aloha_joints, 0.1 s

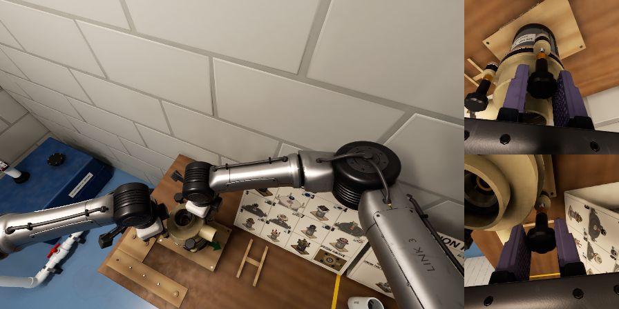R joints 80 6 -104 92 79 -75 25, 443 69 260, 0 0 -100, 90 -44 0, 29. L joints 64 51 -89 123 66 -83 7, 394 207 259, 0 -1 -100, 91 41 0, 28. Torso joints 519. Base. Camera 230 -1 875, 54 -1 -84, -2 -100 0
[1.117, 0.896, -1.549, 2.147, 1.151, -1.443, 0.121, 0.30, 1.388, 0.106, -1.819, 1.613, 1.374, -1.315, 0.439, 0.30, 0.519, 0.000, 0.000, 0.000]

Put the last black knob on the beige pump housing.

[1.117, 0.896, -1.549, 2.148, 1.151, -1.443, 0.122, 0.21, 1.388, 0.106, -1.819, 1.613, 1.374, -1.315, 0.430, 0.21, 0.519, 0.000, 0.000, 0.000]
